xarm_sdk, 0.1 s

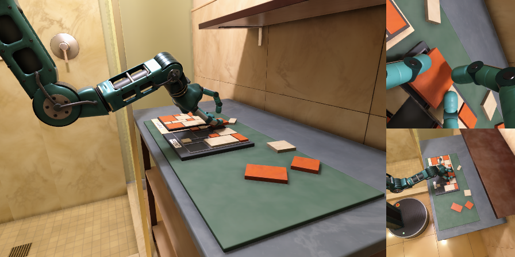R 616 28 73, 82 -10 -56, 18 -89 42, 35, tips 0 -33 152, 9 5 144, -30 17 152. Base. Camera 212 -599 271, 43 85 -31, 89 -46 -5
arm.set_servo_cartesian([616.4, 27.8, 72.6, 143.4, -45.7, 39.3])
arm.set_gripper_position(202)
arm.move_thumb(0.0, -33.2, 151.7)
arm.move_index(8.6, 5.0, 144.0)
arm.move_middle(-29.7, 17.2, 152.1)
base.move(0.0, 0.0, 0.0)

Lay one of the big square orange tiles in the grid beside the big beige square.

arm.set_servo_cartesian([615.0, 28.6, 64.9, 144.3, -45.4, 38.2])
arm.set_gripper_position(116)
arm.move_thumb(0.0, -16.1, 145.5)
arm.move_index(8.2, 4.9, 144.1)
arm.move_middle(-7.3, 4.1, 142.5)
base.move(-0.1, 0.0, 0.0)
